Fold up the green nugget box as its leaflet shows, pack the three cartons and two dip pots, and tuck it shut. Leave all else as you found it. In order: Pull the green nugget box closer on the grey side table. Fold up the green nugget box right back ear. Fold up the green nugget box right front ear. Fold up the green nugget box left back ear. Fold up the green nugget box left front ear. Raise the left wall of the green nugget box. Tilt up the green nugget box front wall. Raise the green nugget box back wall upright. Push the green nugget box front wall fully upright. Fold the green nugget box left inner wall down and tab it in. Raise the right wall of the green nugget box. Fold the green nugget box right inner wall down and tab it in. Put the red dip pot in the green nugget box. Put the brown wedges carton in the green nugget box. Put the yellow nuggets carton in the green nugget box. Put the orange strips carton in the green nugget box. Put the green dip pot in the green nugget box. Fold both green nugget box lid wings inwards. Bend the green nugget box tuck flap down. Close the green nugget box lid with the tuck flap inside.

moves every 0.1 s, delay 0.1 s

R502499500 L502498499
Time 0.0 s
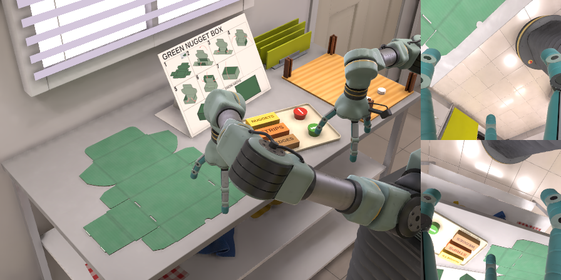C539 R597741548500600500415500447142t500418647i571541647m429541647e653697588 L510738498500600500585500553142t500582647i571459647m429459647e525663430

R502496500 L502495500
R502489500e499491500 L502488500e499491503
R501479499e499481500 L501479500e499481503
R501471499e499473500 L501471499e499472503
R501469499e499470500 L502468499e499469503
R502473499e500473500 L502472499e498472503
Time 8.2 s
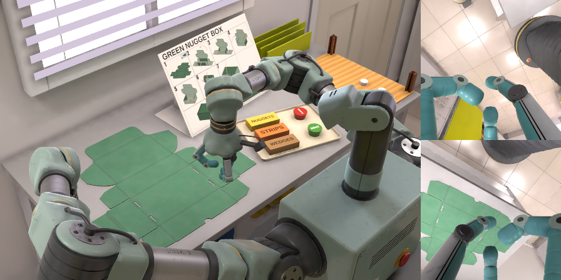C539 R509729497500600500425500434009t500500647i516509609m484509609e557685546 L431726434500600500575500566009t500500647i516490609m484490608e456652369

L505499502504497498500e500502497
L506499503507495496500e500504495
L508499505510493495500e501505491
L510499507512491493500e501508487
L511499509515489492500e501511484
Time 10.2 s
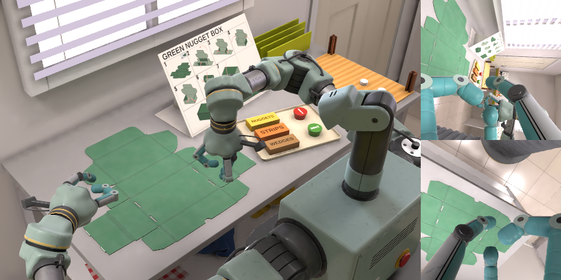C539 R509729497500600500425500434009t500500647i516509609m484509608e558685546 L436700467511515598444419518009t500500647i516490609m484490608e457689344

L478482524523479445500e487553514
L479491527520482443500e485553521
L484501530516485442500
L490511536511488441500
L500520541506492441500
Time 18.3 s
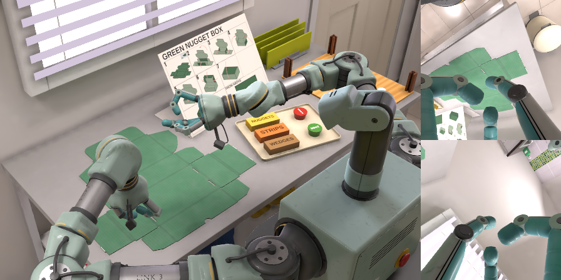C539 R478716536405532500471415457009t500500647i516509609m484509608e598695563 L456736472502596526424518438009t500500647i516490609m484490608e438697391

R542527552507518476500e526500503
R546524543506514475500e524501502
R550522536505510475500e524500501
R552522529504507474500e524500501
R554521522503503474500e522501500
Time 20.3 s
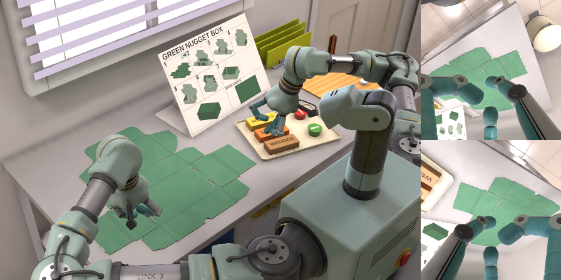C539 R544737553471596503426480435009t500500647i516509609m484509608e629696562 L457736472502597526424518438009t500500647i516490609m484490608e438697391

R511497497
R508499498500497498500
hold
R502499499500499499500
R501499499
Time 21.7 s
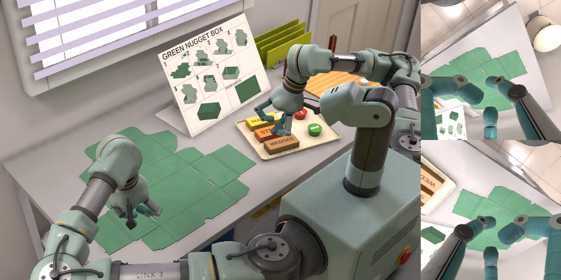C539 R547736552474597502429482432009t500500647i516509609m484509608e630695562 L457736472502597526424518438009t500500647i516490609m484490608e438696391

hold
R494501506 L495501506
R487504515 L487504514
R475509528 L475509528
R465513540 L465513540
R457516547 L458516548
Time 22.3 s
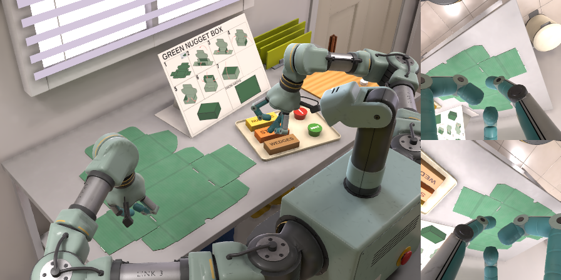C539 R541738559474597501429482432009t500500647i516509609m484509608e624697563 L451738479502597526424518438009t500500647i516490609m484490608e437698397

R454518552 L454517551
R453518552 L453518552
R454518552 L453518552500499501500
R453517552 L453517552
R454518552 L454518551
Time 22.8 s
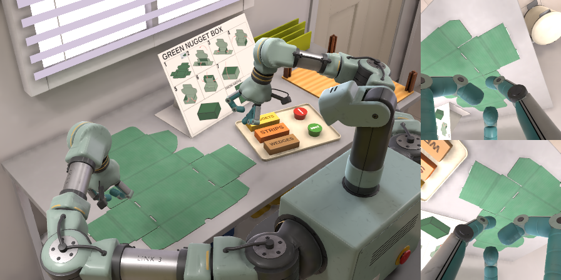C539 R524745577475597501429482432009t500500647i516509609m484509608e605703563 L434745498502597525424518438009t500500647i516490609m484490608e439703416

R457523548 L457523548
R462530542 L462530542
R472543531 L472543531
R481552521 L481552521
R489552512 L489552512
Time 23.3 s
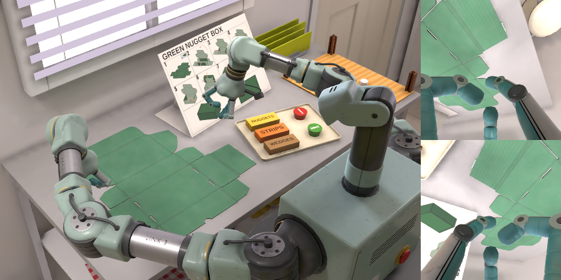C539 R509757595475597500429482432009t500500647i516509609m484509608e584709559 L418757515502597525424518437009t500500647i516490609m484490608e445709436

R494544507 L494544507
R497528504 L497528503
L499514501
hold
L501500499500500500500
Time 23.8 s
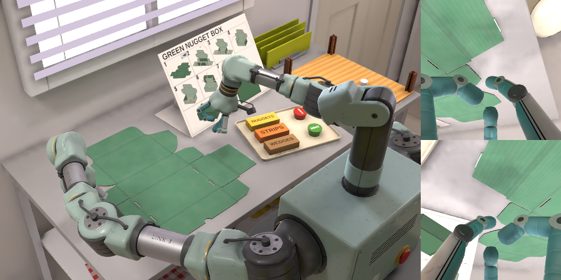C539 R506771598474597501429482432009t500500647i516509609m484509608e580715557 L416771518502597525424518437009t500500647i516490609m484490608e448715440

R501499498
hold
hold
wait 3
R502498498 L502498498
L502498497
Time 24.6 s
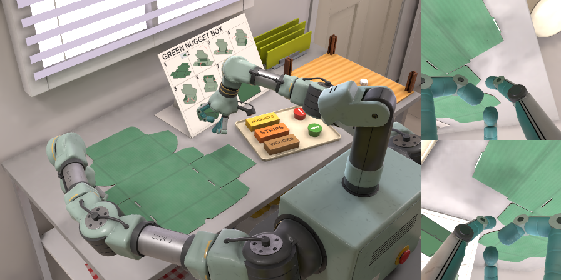C539 R506771598474597502429482432009t500500647i516509609m484509608e580715557 L416771518502597525424518437009t500500647i516490609m484490608e449715441

R502498498
hold
hold
hold
R503507499 L502506499
R504517499 L504516500
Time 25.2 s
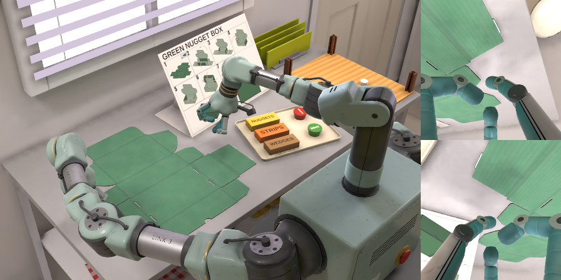C539 R506772598474597502429482432009t500500647i516509609m484509608e580715557 L416772518502597525424518437009t500500647i516490609m484490608e448715440

R506531500 L505531501
R506539500 L506539502
R506537500 L506538502
R504529499 L504529501
R503519499 L503519499
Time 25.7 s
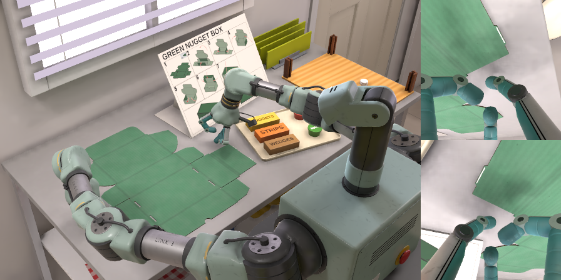C539 R508786599474597501429482432009t500500647i516509609m484509608e580722555 L417786519502597525424518437009t500500647i516490609m484490608e451722442

R502511498 L502511498
R502506498 L502506498
hold
Lt500503501
Rt500497502 Lt500504502
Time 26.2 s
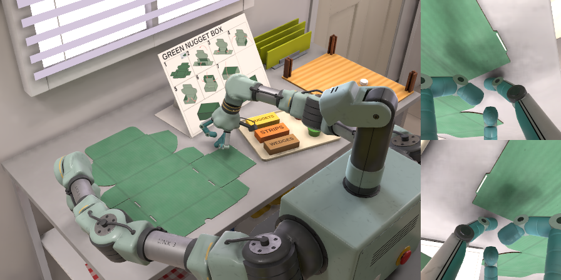C539 R508787599474597502429482432011t500503645i516509609m484509608e579723554 L417787519502597526424518437011t500497645i516490609m484490608e452723443

Rt500496503 Lt500505503
Rt500495504
Rt500494504 Lt500506504
Rt500493504
Lt500507504
R501502497t500492504 L503502499
R502500497t500492504 L503500498t500508504
R503499495t500491504 L504499496
R506498494t500492504 L506498494t500508504
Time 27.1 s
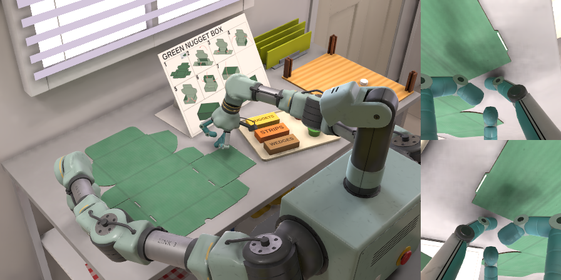C539 R508787598474596502429482432010t500501646i516509609m484509608e579723554 L417787519502597526424518437010t500499646i516490609m484490608e452723443

R509498492 L508498490
R512498488 L511498487
R516499483 L515499482
R520500478 L519500477
R524501474t500497502 L523500472t500503502
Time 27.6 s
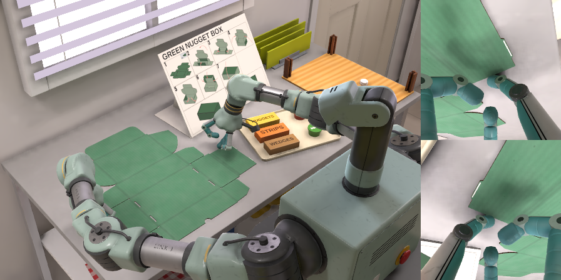C539 R511786595474597502429482432011t500497648i516509609m484509608e588724557 L420786516501597526424518437011t500503648i516490609m484490608e449725434

R527501470 L526500469t500502502
R529501468t500498501 L528500468
R530501467e538501504 L529501467t500501501e491502463
R530501467t500499501 L529501467
R529501467499501500500t500499501 L529501467
